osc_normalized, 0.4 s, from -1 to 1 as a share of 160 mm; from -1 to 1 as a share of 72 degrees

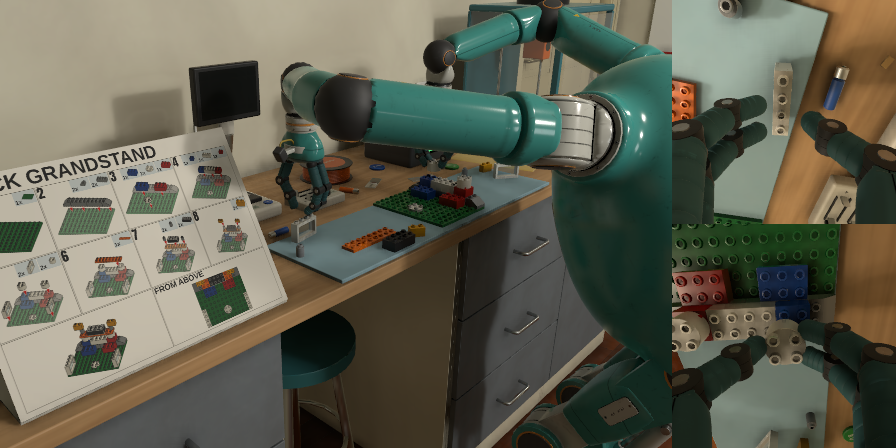R 492 -32 95, 0 -1 -100, 100 -1 0, 23, tips 0 -21 145, 12 18 146, -12 19 146. L 529 350 80, 1 0 -100, 98 19 1, 25, tips 0 22 146, 12 -21 147, -12 -21 147. Base. Camera -319 1129 494, 65 -67 -37, -72 -70 0

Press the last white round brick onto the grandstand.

[0.029, 0.024, -0.009, 0.000, 0.000, 0.000, 0.87, 0.000, 0.000, 0.000, 0.000, 0.000, 0.000, 0.000, 0.000, 0.000, 0.000, 0.000, 0.000, 0.000, 0.000, 0.000, 0.59, 0.000, 0.000, 0.000, 0.000, 0.000, 0.000, 0.000, 0.000, 0.000, 0.000, 0.000, 0.000]
